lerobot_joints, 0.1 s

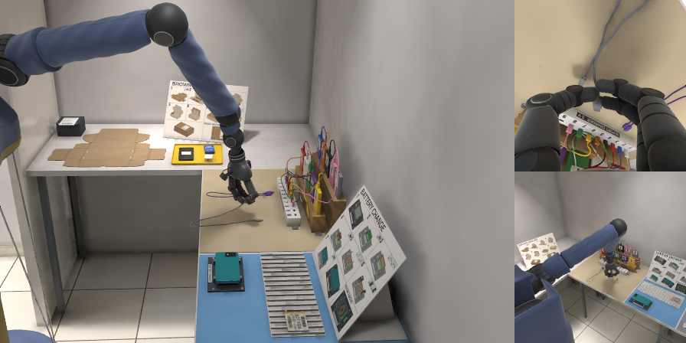R joints 33 112 -87 98 -30 3 40, 236 -980 73, 8 -17 -98, 72 69 -6, 0, tips 0 -13 159, 15 2 159, -15 13 160. Torso joints 852. Base. Camera -1539 -1181 1012, 91 8 -42, 10 -99 3
{"j1.pos": 32.5, "j2.pos": 112.5, "j3.pos": -87.2, "j4.pos": 98.3, "j5.pos": -30.2, "j6.pos": 2.6, "j7.pos": 39.6, "grip.pos": 0, "thumb_x.pos": 0.0, "thumb_y.pos": -13.3, "thumb_z.pos": 158.6, "index_x.pos": 15.2, "index_y.pos": 1.5, "index_z.pos": 159.5, "middle_x.pos": -15.2, "middle_y.pos": 12.5, "middle_z.pos": 160.5, "t1.pos": 852.3, "forward.pos": 0.0, "left.pos": 0.0, "turn_left.pos": 0.0}

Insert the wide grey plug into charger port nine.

{"j1.pos": 29.2, "j2.pos": 113.4, "j3.pos": -86.3, "j4.pos": 99.8, "j5.pos": -26.4, "j6.pos": -1.0, "j7.pos": 23.8, "grip.pos": 0, "thumb_x.pos": 0.0, "thumb_y.pos": -5.3, "thumb_z.pos": 154.6, "index_x.pos": 15.2, "index_y.pos": -2.6, "index_z.pos": 156.7, "middle_x.pos": -15.2, "middle_y.pos": 5.5, "middle_z.pos": 157.3, "t1.pos": 852.3, "forward.pos": 0.0, "left.pos": 0.0, "turn_left.pos": 0.0}
